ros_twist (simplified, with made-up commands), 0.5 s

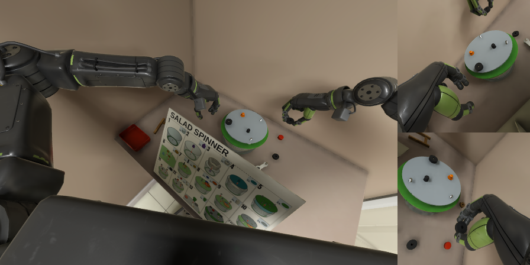R 488 -281 171, 0 0 -100, 65 76 0, 18, tips 14 27 124, 24 60 126, 6 62 125, -10 43 56, -22 42 51. L 451 35 196, 1 0 -100, -67 74 -1, 34, tips 15 -23 124, 23 -71 125, 6 -71 125, -10 -40 66, -21 -39 60. Base. Head 9 56. Camera 93 9 604, 55 8 -83, 15 -99 0

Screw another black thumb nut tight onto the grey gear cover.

right_twist: {linear: {x: 0.035, y: 0.161, z: -0.002}, angular: {x: 0.01, y: 0.01, z: 0.53}}
right_gripper: {position: 0.003}
right_thumb: {thumb_x: 0.000, thumb_y: 0.000, thumb_z: 0.000}
right_index: {index_x: 0.000, index_y: 0.000, index_z: 0.000}
right_middle: {middle_x: 0.000, middle_y: 0.000, middle_z: 0.000}
right_ring: {ring_x: 0.000, ring_y: 0.000, ring_z: 0.000}
right_little: {little_x: 0.000, little_y: 0.000, little_z: 0.000}
left_twist: {linear: {x: 0.001, y: 0.001, z: -0.001}, angular: {x: 0.00, y: 0.00, z: 0.00}}
left_gripper: {position: 0.034}
left_thumb: {thumb_x: 0.000, thumb_y: 0.000, thumb_z: 0.000}
left_index: {index_x: 0.000, index_y: 0.000, index_z: 0.000}
left_middle: {middle_x: 0.000, middle_y: 0.000, middle_z: 0.000}
left_ring: {ring_x: 0.000, ring_y: 0.000, ring_z: 0.000}
left_little: {little_x: 0.000, little_y: 0.000, little_z: 0.000}
cmd_vel: {linear: {x: 0.000, y: 0.000}, angular: {z: 0.000}}
head: {pan: 0.00, tilt: 0.00}
